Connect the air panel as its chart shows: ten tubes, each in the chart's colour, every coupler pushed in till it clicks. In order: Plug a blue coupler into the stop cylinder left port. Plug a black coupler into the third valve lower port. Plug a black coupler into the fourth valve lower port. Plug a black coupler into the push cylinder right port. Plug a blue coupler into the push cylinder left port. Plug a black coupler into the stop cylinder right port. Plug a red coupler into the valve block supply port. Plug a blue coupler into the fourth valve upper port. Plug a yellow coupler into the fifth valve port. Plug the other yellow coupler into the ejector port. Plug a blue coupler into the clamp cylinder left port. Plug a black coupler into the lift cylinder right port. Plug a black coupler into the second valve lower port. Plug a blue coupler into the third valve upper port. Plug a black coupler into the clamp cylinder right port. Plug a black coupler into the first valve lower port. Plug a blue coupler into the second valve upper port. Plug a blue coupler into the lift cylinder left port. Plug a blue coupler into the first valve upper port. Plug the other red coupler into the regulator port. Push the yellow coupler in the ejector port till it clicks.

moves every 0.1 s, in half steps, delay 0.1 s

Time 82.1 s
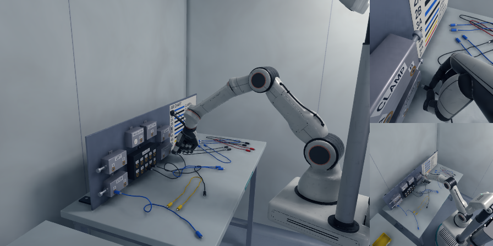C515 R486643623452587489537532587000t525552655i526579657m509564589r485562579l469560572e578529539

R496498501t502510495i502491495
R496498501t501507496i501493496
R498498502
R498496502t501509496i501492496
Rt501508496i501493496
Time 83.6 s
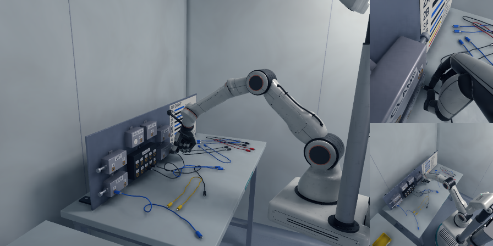C515 R484643624453588488537532587000t524553654i528579658m509564589r485562579l469560572e576531540

R492490499
R490490498
hold
R488490498
R488490500
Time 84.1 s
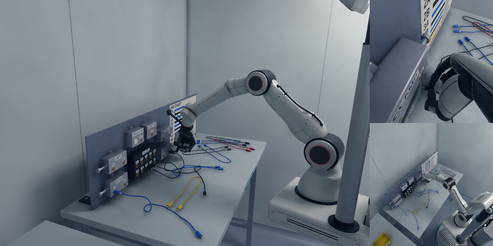C515 R484642624454588488537532587000t522554654i529580658m509564589r485562579l469560572e576531540

R488490500
R488490498
R488492498
R486492500
Rt506516491i501481488
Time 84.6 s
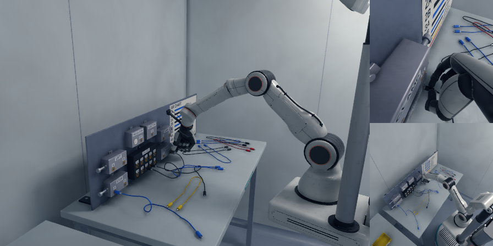C515 R483642624453588488537532587000t521554654i529580658m509564589r485562579l469560572e575532540

R486492500
R486492500
hold
hold
hold
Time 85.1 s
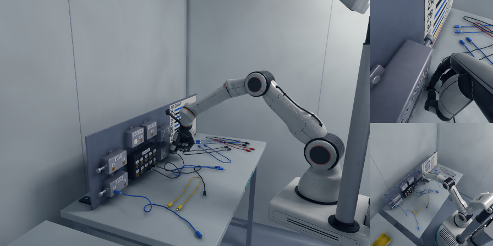C515 R482642624453588488537532587000t522554654i528580658m509564589r485562579l469560572e575533540

R488490498
R487488496
hold
R487490496
R487494496t505516492
hold
